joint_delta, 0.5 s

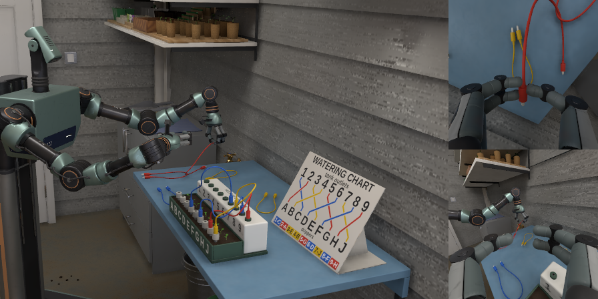R joints 55 0 63 90 -89 28, 648 -1 312, 1 100 0, 100 -1 0, 28, tips 0 -23 130, 12 22 131, -12 22 130. L joints 61 30 59 25 -114 -46, 637 475 148, 17 -8 -98, -83 53 -19, 6, tips 0 12 128, 12 -9 130, -12 -12 130. Torso joints 659. Base. Camera 1396 -1850 842, -28 92 -28, 95 30 2

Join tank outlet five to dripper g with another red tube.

R500500500500500500501t500500500i500501500m500500500 L611504473548497660494t500489493i500510495m500511494 B500500500
